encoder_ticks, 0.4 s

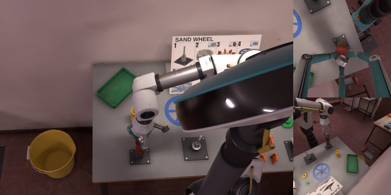R joints 133 28 -117 117 -61 70 149, 372 -21 195, 0 0 -100, -29 96 0, 19, tips 0 -16 199, 13 8 199, -14 7 200. Torso joints 312. Base. Camera -70 229 1415, 44 -25 -87, -40 -91 6
3562,2368,714,3382,1353,2849,3740,19,0,-16,199,13,8,199,-14,7,200,312,0,0,2048

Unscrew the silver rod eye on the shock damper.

3487,2391,802,3382,1300,2915,3198,2,0,-4,195,-1,-1,194,2,-1,194,312,0,0,2048
